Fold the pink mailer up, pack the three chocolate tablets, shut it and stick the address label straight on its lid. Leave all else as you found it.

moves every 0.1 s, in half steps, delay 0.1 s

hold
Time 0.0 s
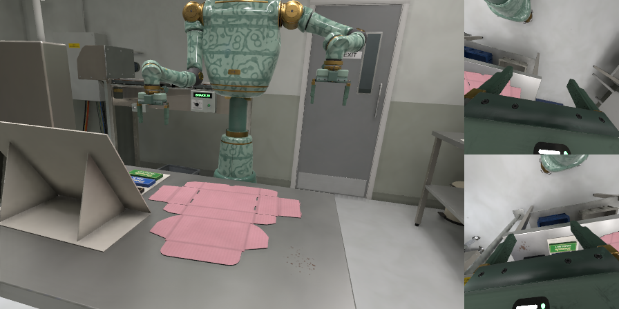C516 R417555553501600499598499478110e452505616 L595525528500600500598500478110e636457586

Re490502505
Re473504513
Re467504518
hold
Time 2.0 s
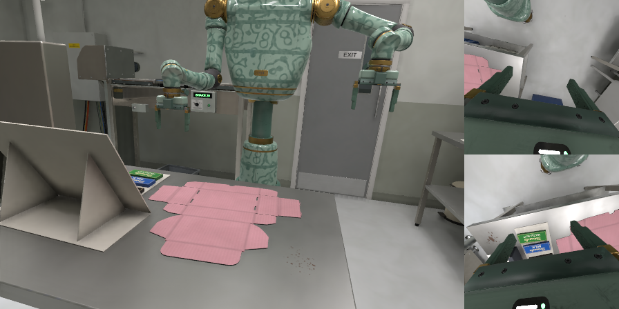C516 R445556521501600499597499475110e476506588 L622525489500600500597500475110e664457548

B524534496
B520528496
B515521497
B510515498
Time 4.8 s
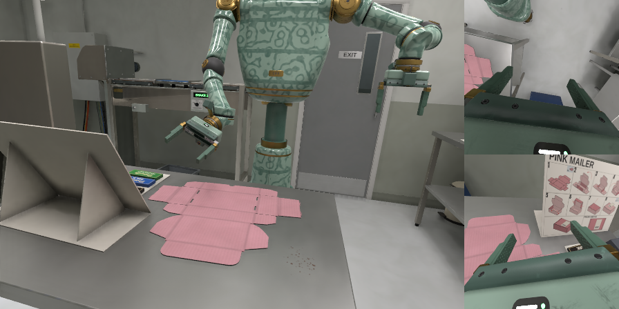C516 R466556447451538422416454530110e480495550 L633525473500600500596500473110e678457529

R508534492535434566500e483488489
R500530500527450551500e486492491
R496520502520466537500e488492493
R498512502511482521500
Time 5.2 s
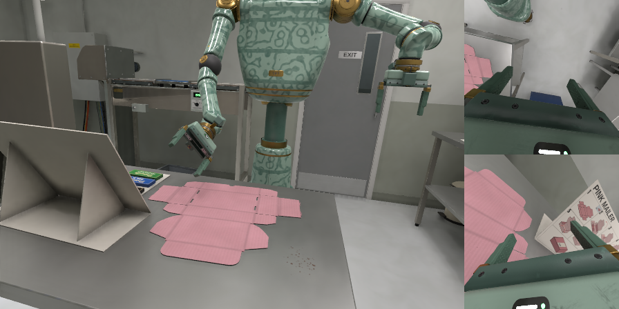C516 R468563446469540414443419483110e477493547 L633525473500600500596500473110e678457529

R498504500504492506500
hold
hold
hold
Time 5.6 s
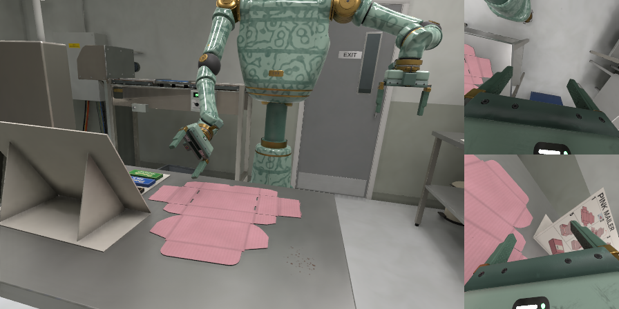C516 R467564446472541413449417477110e477492547 L633525473500600500596500473110e678457529

R504498500500498502500
R516496495504488508500
R537492488507472518500
R559488481509452528500
R581488484512432543500
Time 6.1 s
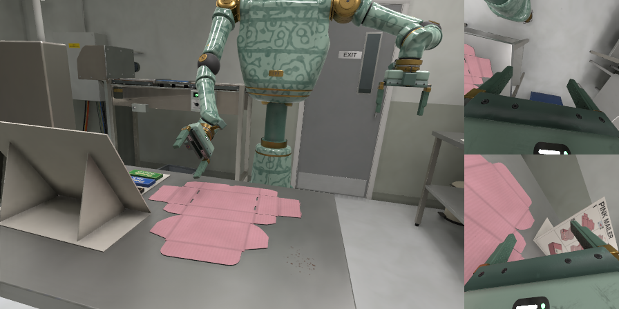C516 R471563444478542412458414470110e476492547 L633525473500600500596500473110e678457529

R598490495513414555500
R613496514513400567500e468490502
R614506540510388577500e466490504
R609514566506376584500e462486502
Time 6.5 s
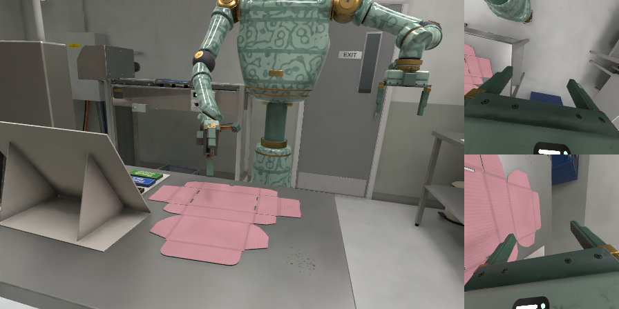C516 R491562443513548413516413454110e470490546 L633525473500600500596500473110e678457529

R589524593501368588500e458482502
R560534615500366588500e458480504
R530534628498366582500e458478504
R499536630498368576500e462480504
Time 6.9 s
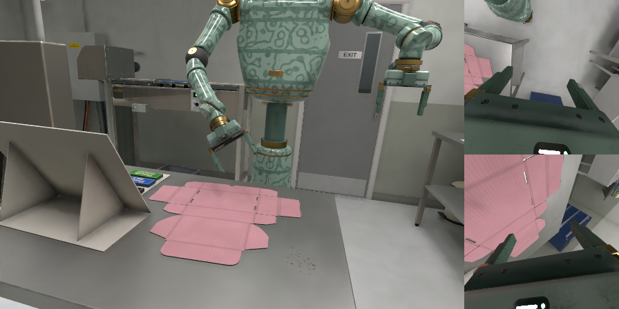C516 R509567461544570444586450506110e463486546 L633525473500600500596500473110e678457529

R474532623500376570500e466482504
R456526610503388560500e472482505
R449516590503402550500e476484503
R448510569504418540500e482486501
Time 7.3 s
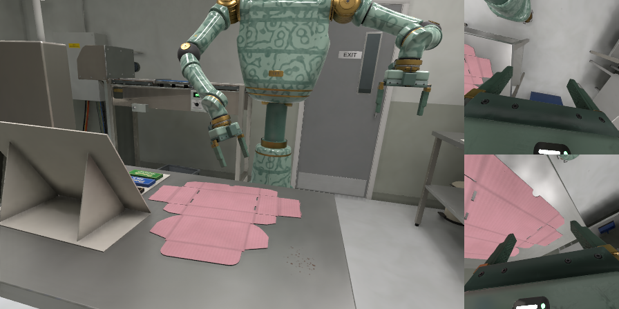C516 R505574486535592481561493579110e455482548 L633525473500600500596500473110e678457529

R457506552504440530500e486490501
R470500531505462520500e492492500
R485500515503482510500
hold
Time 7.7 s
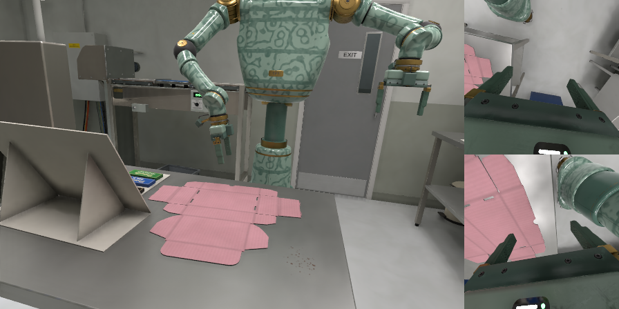C516 R497575497518598496520500598110e452480548 L633525473500600500596500473110e678457529

hold
R500500500500500500500
hold
L498502502
L488514501502504506500
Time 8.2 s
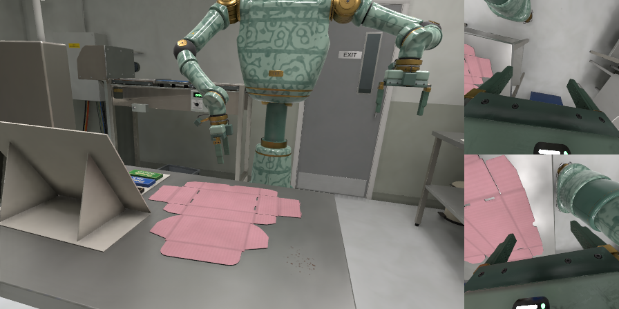C516 R496575498517599497517500598110e452480548 L633525473500600500596500473110e678457529

L468534502505510512500e486524493
L446554503509518520500e475540487
L422570504509524526500e463552482
L396586507508530534500e449564477
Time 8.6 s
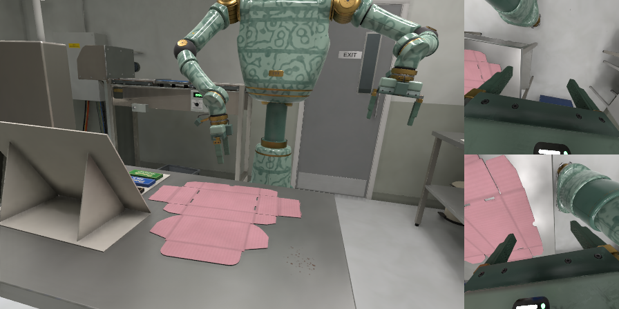C516 R496575498517599497518500598110e452480548 L625534474489599505593512465110e675462528

L371594509506538538500e436568469
L349594510500546540500e420570462
L333590511492550540500e408564459
L323584513486554537500e394556457
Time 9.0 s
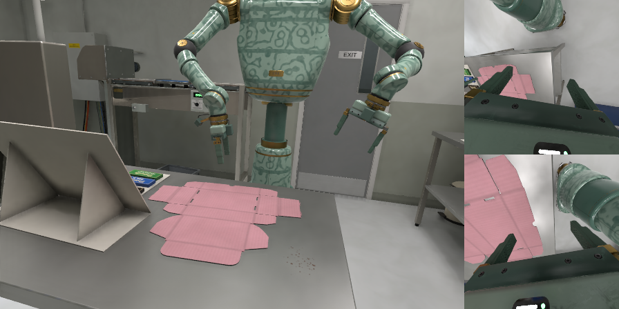C516 R496575498517599497517500598110e452480548 L596553475466593516571537440110e661476521

L323574513478558533500e384546454
L329560509471558529500e380532456
L342548504465558524500e382518460
L360534497461556518500e388506464
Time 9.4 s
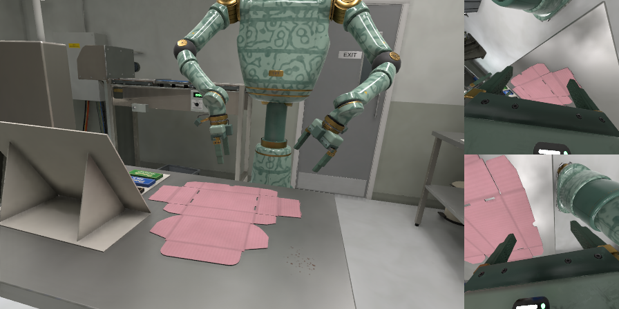C516 R496575498517599497518500598110e452480548 L560568478452586520531537412110e637486511

L380524492459552512500e399498471
L403514487459546510500e413490478
L423506484464538506500e429488484
L445500485472528505500e448488489
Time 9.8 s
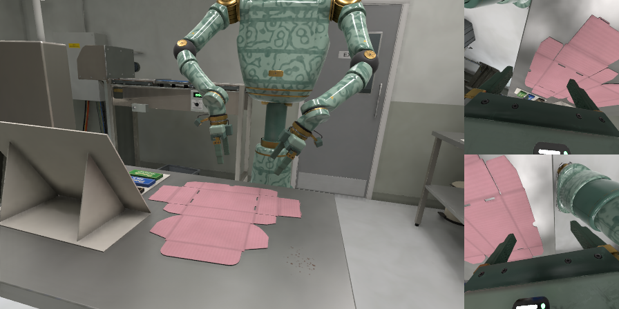C516 R496575498517599497517500598110e452480548 L536573476451586513493511401110e615487505

L466500490482516503500e468492492
L486498495492506502500e486496497
L498498498e498500500
hold
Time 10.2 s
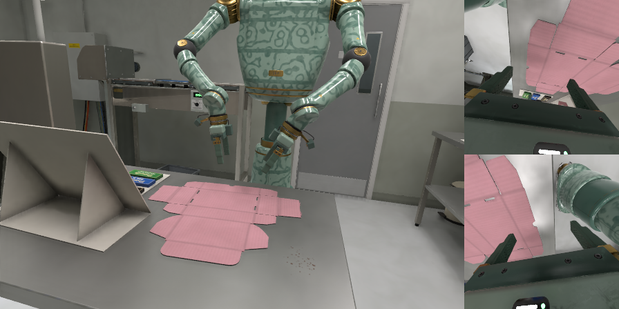C516 R496576498517599497518500598110e452480548 L530573474451586509483500402110e607485503

hold
hold
R500498502
hold
R500498500e496502500 Le504502496
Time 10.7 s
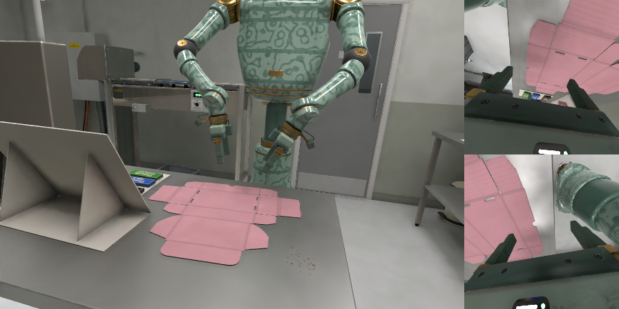C516 R496575498517598497518500598110e452480548 L530573474450586509483500402110e607485504

Re494504500
L500498500
Re492506502 Le510506493
Re490510501 Le512510491
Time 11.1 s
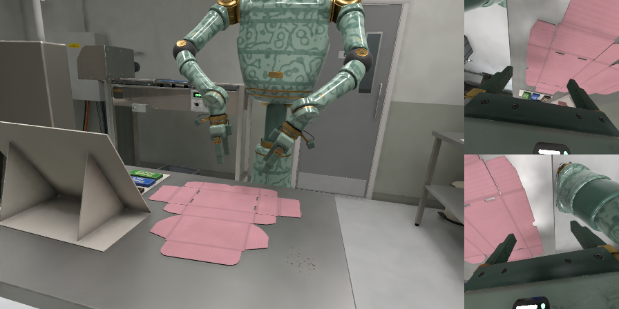C516 R496575498517599497518500598110e451481548 L530573474451586509483500401110e608486503

Re488510501 Le514512491
Re488508499 Le512510491
Re488510499 Le512512491
Re488512501 Le515514489
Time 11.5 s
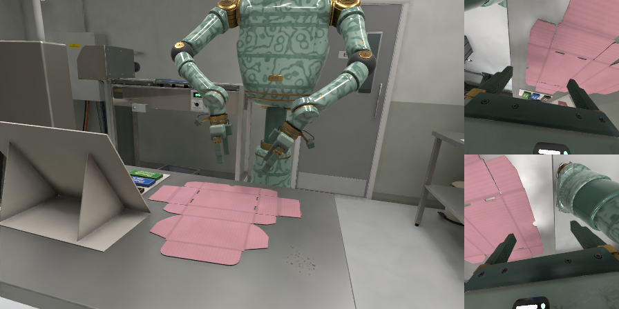C516 R496575498517599497517500598110e449483548 L530573474451586509483500401110e611488501

Re486514499 Le515514489
R500498500e486514499 Le515514489
R500498500e486516499 Le515516487
Re484518499 L500498500e517518487
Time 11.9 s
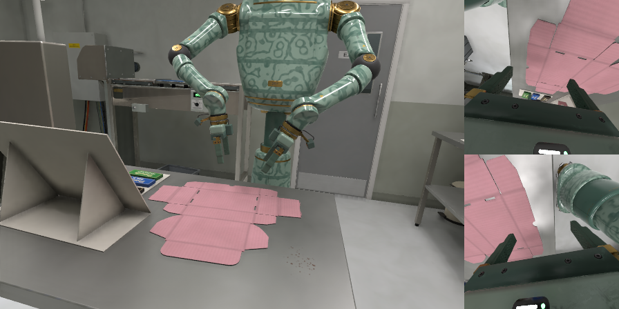C516 R496575498517599497517500598110e446486548 L530573474450586509483500401110e614491498

Re484518499 Le515518487
Re484518499 Le515518487
Re484518499 Le515520487
Re484520499 Le515522487
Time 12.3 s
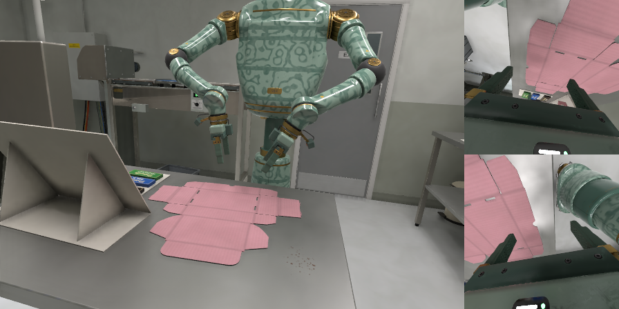C516 R496575498517599497517500598110e443489548 L530573474451586509483500401110e617494496

Re484520499 Le515522487
Re486522497 Le513522487
Re486522497 Le513522487
R500498500e486522497 Le513522487
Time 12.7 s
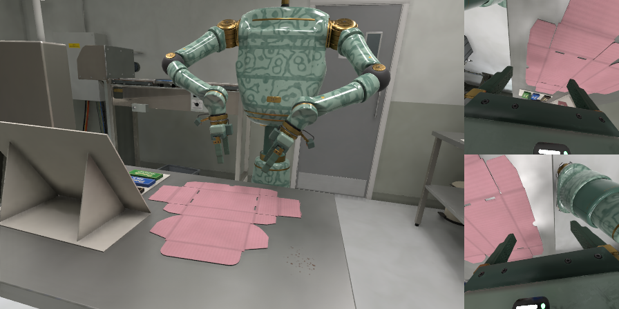C516 R496575498517599497518500598110e439494548 L530573474451587509483500401110e621499493

Re486522497 Le511522487
Re486520497 Le511522489
Re488520495 Le509522488
Re488520495 Le509522488
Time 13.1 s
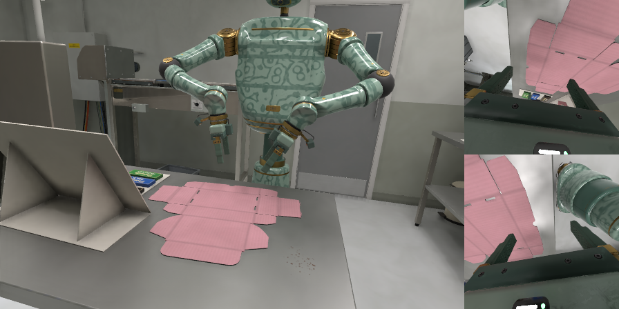C516 R496575498517599497518500598110e436498547 L530573474451587509483500401110e623504490

Re488520495 L500498500e509522488
Re488522495 Le507520488
Re490522495 Le507520486
Re490520493 L500500502e507522488
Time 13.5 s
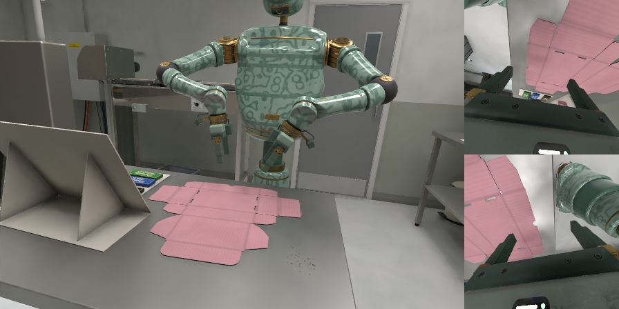C516 R496575498517599497517500598110e434503547 L530572474451586509483500401110e625508488

Re490520493 Le505522488
Re490520493 Le505520488
Re490520493 Le505520488
R502500500e492520494 Le505520488
